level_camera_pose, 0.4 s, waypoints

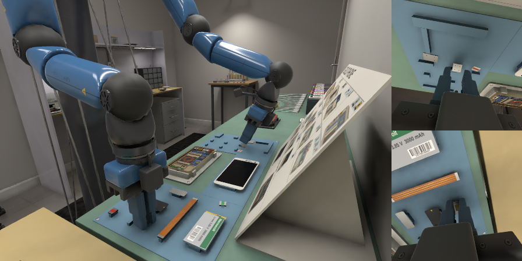R -106 268 323, 0 100 0, -62 0 -78, 11. L 160 247 671, -33 91 24, -54 3 -84, 23. Base. Camera 282, -1 30 95, 100 4 0
R473567331500600500438500422011 L540562418467591524446503416023 B500500500

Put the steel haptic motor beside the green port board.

R474561333500600500438500421008
